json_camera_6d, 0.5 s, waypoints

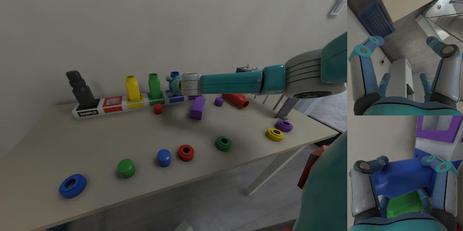R 8 -156 600, -26 -24 94, -58 81 4, 81, tips 0 -48 123, 47 0 123, 0 46 123, -46 0 123. L -425 46 -37, 0 79 61, 81 -36 47, 100, tips 0 57 123, 57 0 123, 0 -57 123, -57 0 123. Base. Head -36 38. Camera 339, 0 -79 -62
{"right": {"position": [0.008, -0.156, 0.600], "rotation": [0.770, 0.536, 0.346, -0.585, 0.810, 0.045], "gripper": 0.081, "thumb": [0.000, -0.048, 0.123], "index": [0.047, 0.000, 0.123], "middle": [0.000, 0.046, 0.123], "ring": [-0.046, 0.000, 0.123]}, "left": {"position": [-0.425, 0.046, -0.037], "rotation": [-0.587, -0.493, 0.642, 0.810, -0.356, 0.467], "gripper": 0.100, "thumb": [0.000, 0.057, 0.123], "index": [0.057, 0.000, 0.123], "middle": [0.000, -0.057, 0.123], "ring": [-0.057, 0.000, 0.123]}, "base": [0.000, 0.000, 0.000], "head": [-0.627, 0.664]}

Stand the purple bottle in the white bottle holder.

{"right": {"position": [0.011, -0.157, 0.586], "rotation": [0.779, 0.548, 0.306, -0.577, 0.817, 0.006], "gripper": 0.092, "thumb": [0.000, -0.052, 0.123], "index": [0.052, 0.000, 0.123], "middle": [0.000, 0.052, 0.123], "ring": [-0.052, 0.000, 0.123]}, "left": {"position": [-0.425, 0.045, -0.036], "rotation": [-0.586, -0.498, 0.639, 0.810, -0.361, 0.462], "gripper": 0.100, "thumb": [0.000, 0.058, 0.124], "index": [0.057, 0.000, 0.123], "middle": [0.000, -0.057, 0.123], "ring": [-0.057, 0.000, 0.123]}, "base": [0.000, 0.000, 0.000], "head": [-0.626, 0.661]}
